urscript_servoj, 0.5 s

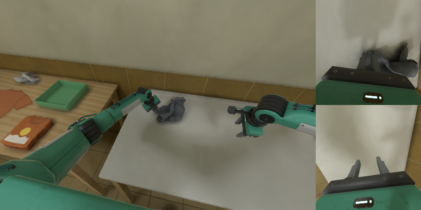R joints 87 58 -101 119 67 -70 -28, 552 -270 1022, 29 2 -96, 95 5 29, 50. L joints 49 18 -52 53 57 -61 64, 766 156 818, 27 -29 -92, 62 -68 40, 16. Torso joints 751. Base. Head 12 46. Camera 132 16 1544, 68 14 -72, 20 -98 0
servoj([1.5267, 1.0196, -1.7705, 2.0696, 1.1644, -1.2228, -0.4801]) # right
rq_move(139) # right
servoj([0.8614, 0.3130, -0.9089, 0.9322, 0.9888, -1.0726, 1.1171]) # left
rq_move(218) # left
set_torso([0.751])
set_base([0.000, 0.000, 0.0000])
set_head([0.2018, 0.8006])

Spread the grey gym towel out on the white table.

servoj([1.5272, 1.0194, -1.7703, 2.0689, 1.1653, -1.2231, -0.4808]) # right
servoj([0.8551, 0.3117, -0.9050, 0.9316, 0.9887, -1.0515, 1.1112]) # left
rq_move(234) # left
set_base([0.000, 0.000, 0.0001])
set_head([0.1997, 0.8008])
